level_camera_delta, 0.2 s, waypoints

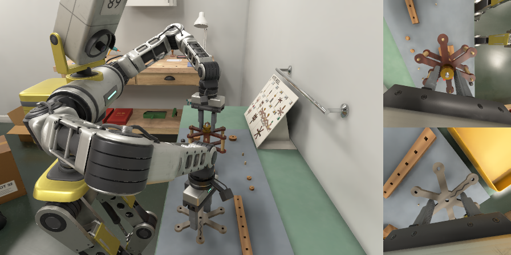R 26 542 522, 0 100 0, -54 0 -84, 62. L 58 407 833, 0 100 0, -90 0 43, 36. Base. Camera 1386, 0 44 90, 100 0 0

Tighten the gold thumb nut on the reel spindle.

R500500500500500500495 L500500500500447500500 B500500500
